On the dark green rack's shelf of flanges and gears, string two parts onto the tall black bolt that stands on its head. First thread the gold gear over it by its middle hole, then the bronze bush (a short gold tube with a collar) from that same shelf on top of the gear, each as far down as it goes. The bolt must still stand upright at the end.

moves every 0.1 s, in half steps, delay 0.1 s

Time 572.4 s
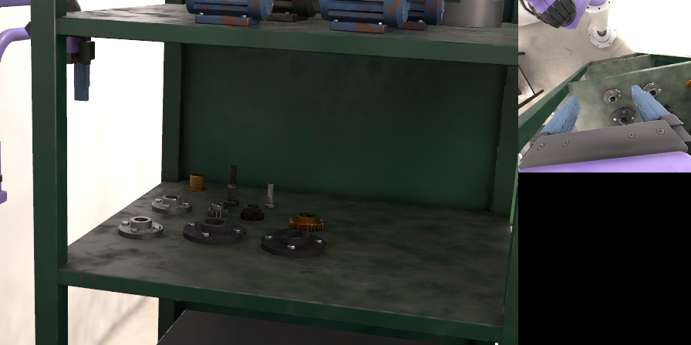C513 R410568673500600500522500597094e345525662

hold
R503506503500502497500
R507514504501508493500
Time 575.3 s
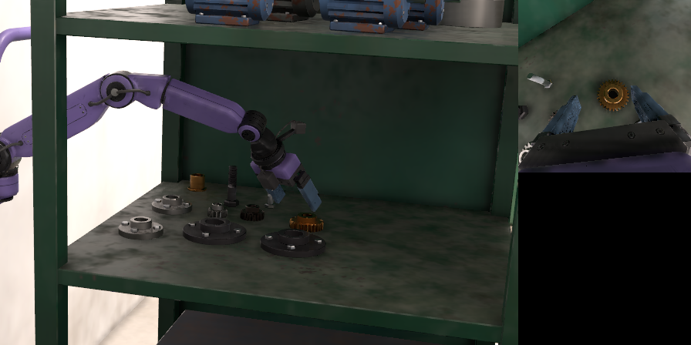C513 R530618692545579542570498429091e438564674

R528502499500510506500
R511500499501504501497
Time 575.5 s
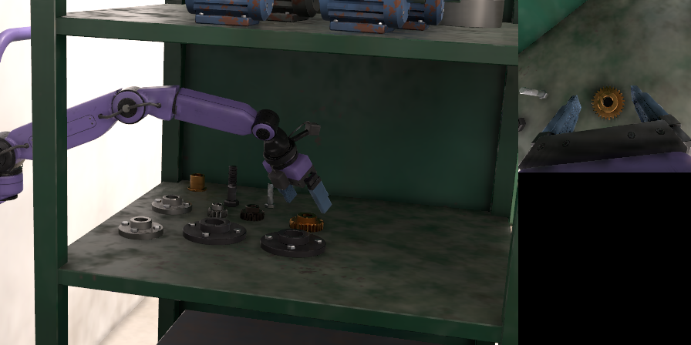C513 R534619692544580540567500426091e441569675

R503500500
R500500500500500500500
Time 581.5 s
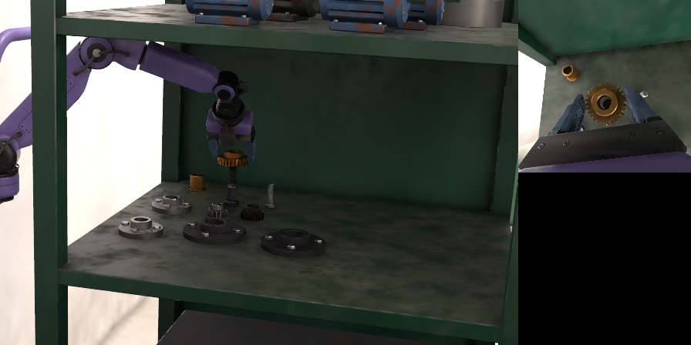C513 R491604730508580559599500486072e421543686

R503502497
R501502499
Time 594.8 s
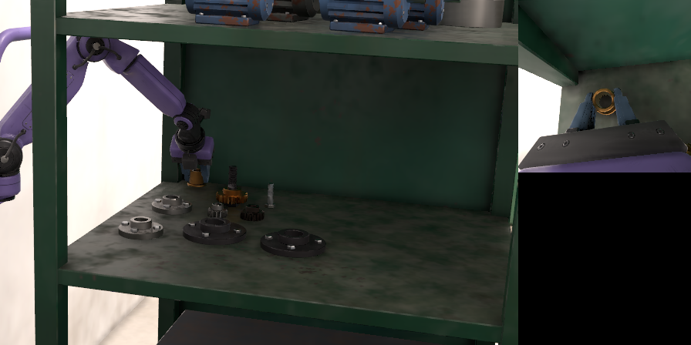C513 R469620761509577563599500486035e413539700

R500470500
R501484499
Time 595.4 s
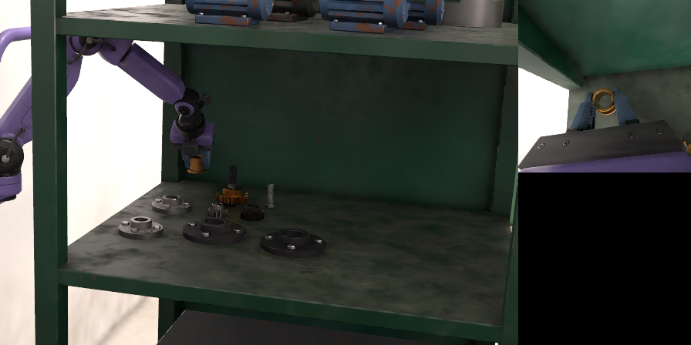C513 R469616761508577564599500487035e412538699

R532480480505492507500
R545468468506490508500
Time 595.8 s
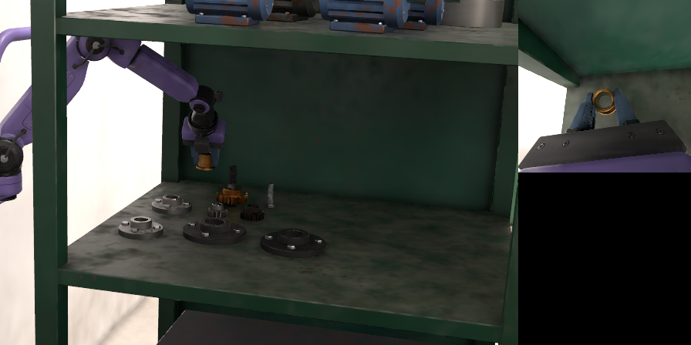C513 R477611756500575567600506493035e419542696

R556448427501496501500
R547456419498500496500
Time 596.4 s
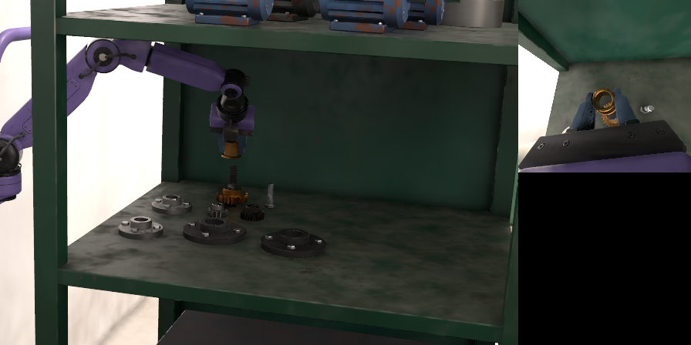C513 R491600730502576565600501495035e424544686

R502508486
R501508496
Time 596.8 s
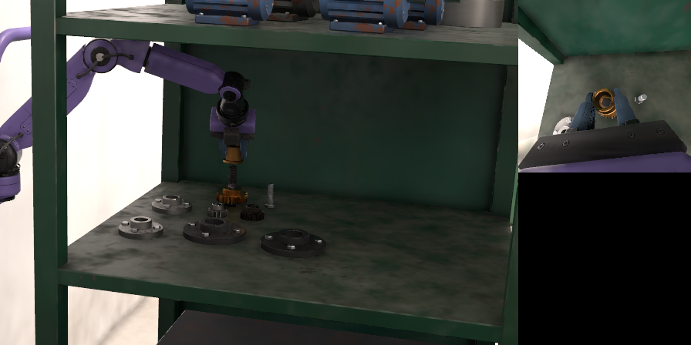C513 R491602729503576564600500495035e424544685

hold
R500500500
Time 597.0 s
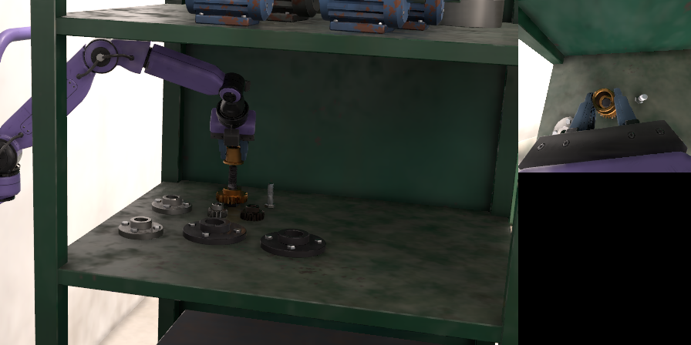C513 R491603729503576564600501495035e424544685

R500500500
hold
R500500500
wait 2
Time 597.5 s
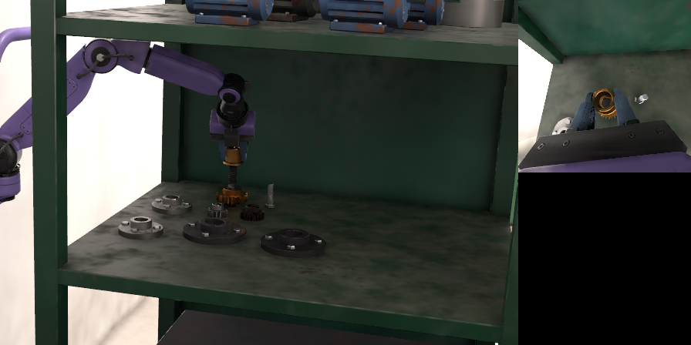C513 R491603729503576564600500495035e424544685

R500500500
R500502500
R500504500
R500506500
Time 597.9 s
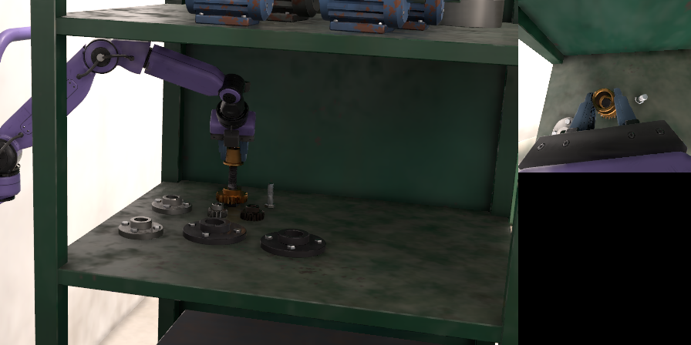C513 R491603729503576564600500495035e424545685

R500508500
R499512499
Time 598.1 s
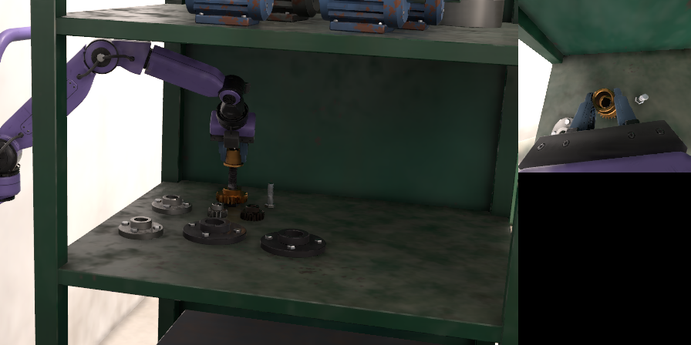C513 R491604729503576564600500495035e424545685

R499514499
R500520500e503508494
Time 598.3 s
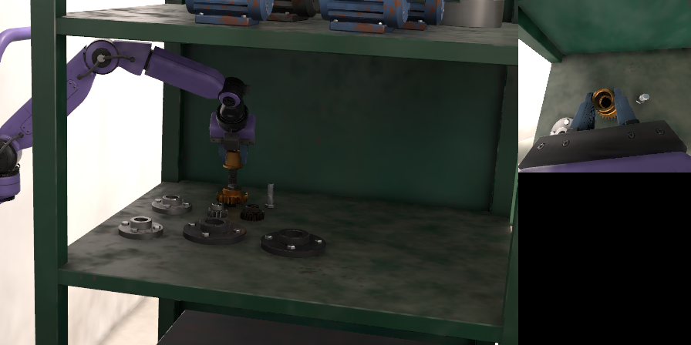C513 R491606729503576564600500495035e424545685

R500532500e505512494
R500540500e508514497
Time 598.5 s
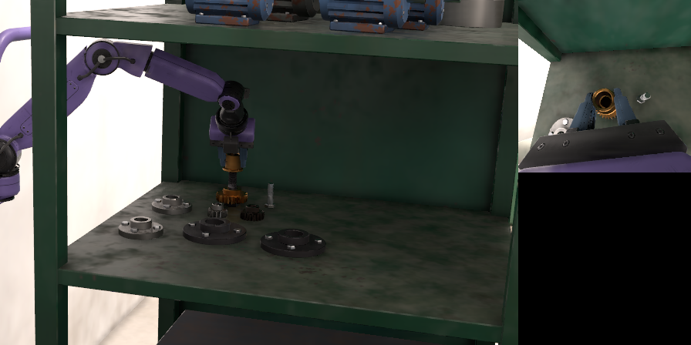C513 R491608729503576564600500495035e425547684

R500538500
R500532500
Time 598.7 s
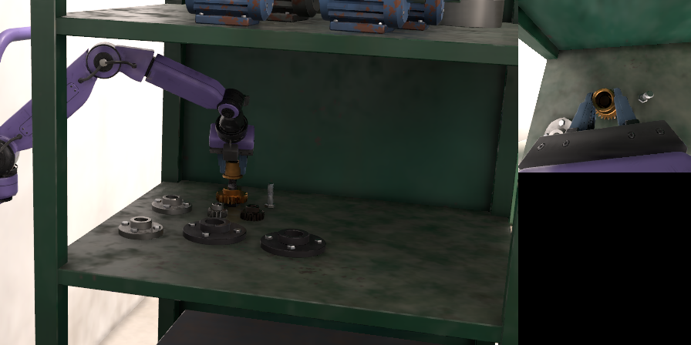C513 R491614729503576565600501495035e426548684

R501522499499500499500
R500516500
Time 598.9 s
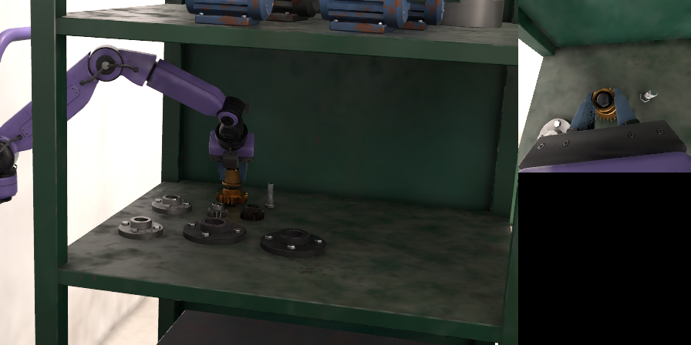C513 R491616729503576564600500495035e427549684

hold
hold
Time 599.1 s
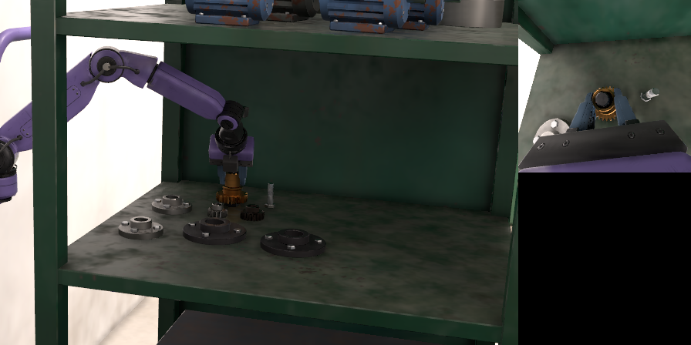C513 R491617729503577564600500495035e427549684

R500504500500500500527
hold
hold
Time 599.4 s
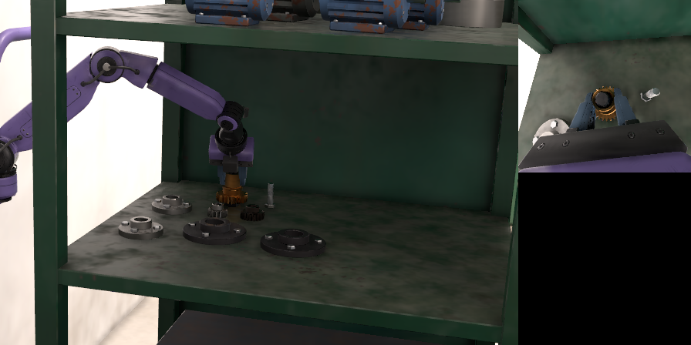C513 R491617729503577564600500495035e427549684

hold
hold
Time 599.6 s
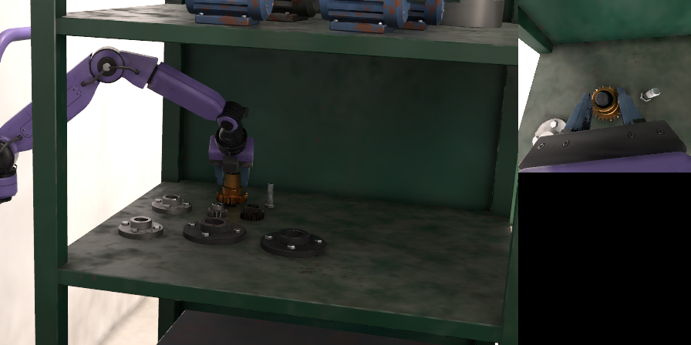C513 R491618729503577564600500495062e427549684

hold
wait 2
R499492489
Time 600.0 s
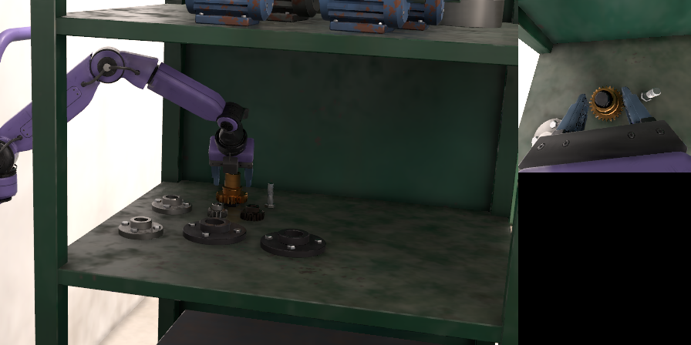C513 R491618729503577564600500495062e427549684

R497486476
R496474453
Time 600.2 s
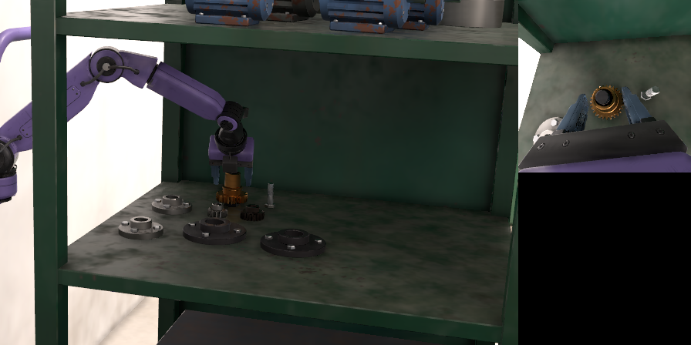C513 R491616725503577564600500495062e426548683

R496464436
R497456427
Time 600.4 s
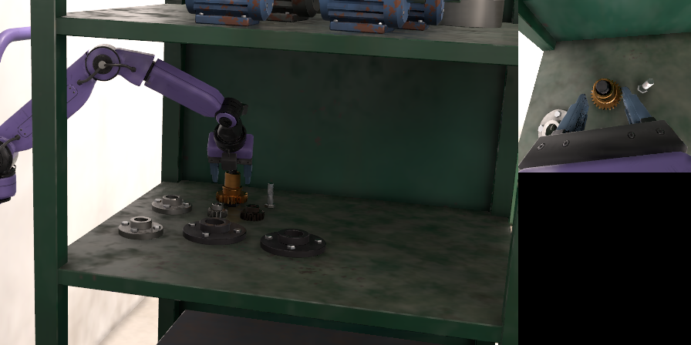C513 R490611717503577564600500495062e425547679

R495460431
R498470449
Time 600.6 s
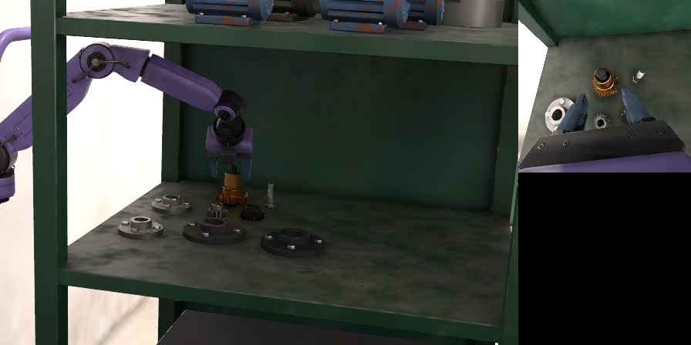C513 R490607710503577564600500495062e423545675

R499482469
R499492486
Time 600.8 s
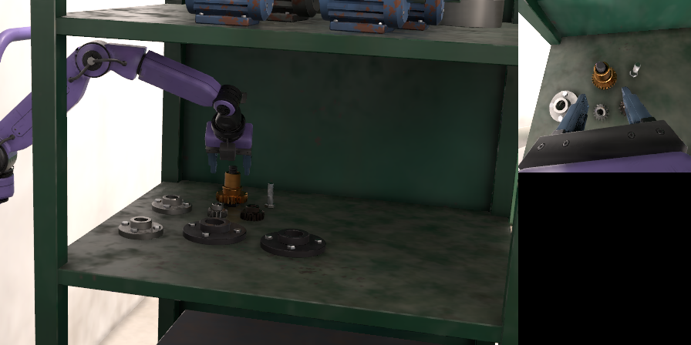C513 R490605707503577564600500495062e423545674

hold
hold
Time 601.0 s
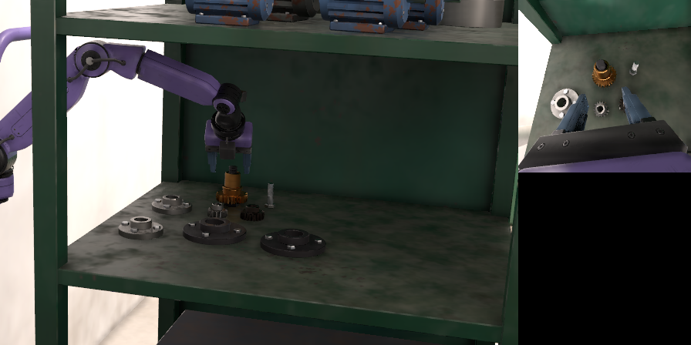C513 R490605707503577564600500495062e423545673

hold
hold
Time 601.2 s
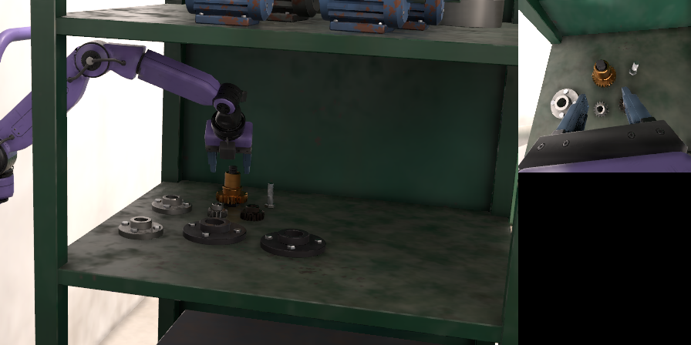C513 R490605707503577564600500495062e423545673

R500500500
hold
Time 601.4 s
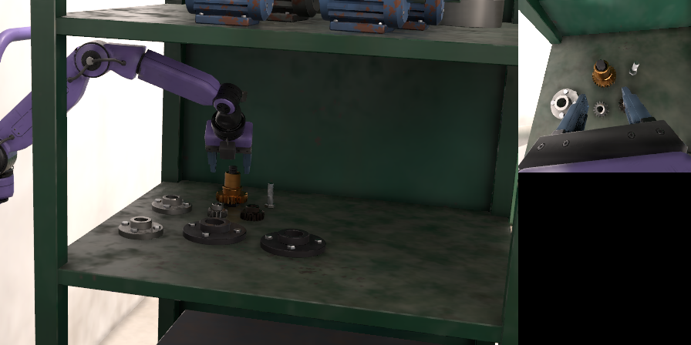C513 R490605707503577564600500495062e423545673

hold
hold
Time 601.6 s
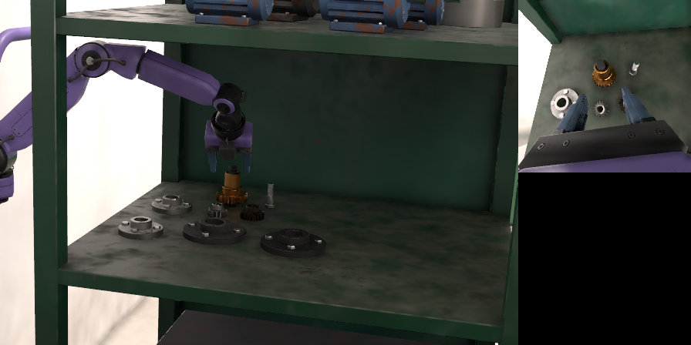C513 R490605707503577564600500495062e423545673

hold
hold
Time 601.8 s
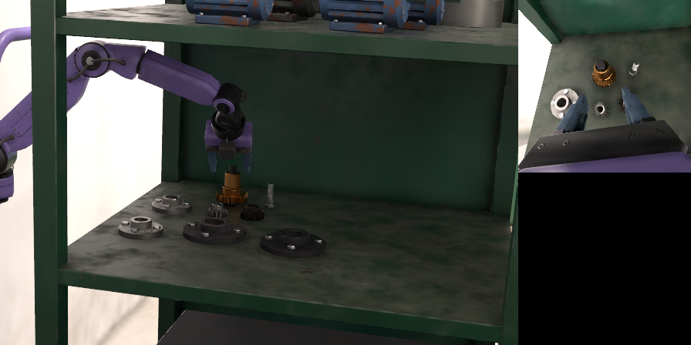C513 R490605707503577564600500495062e423545673

done
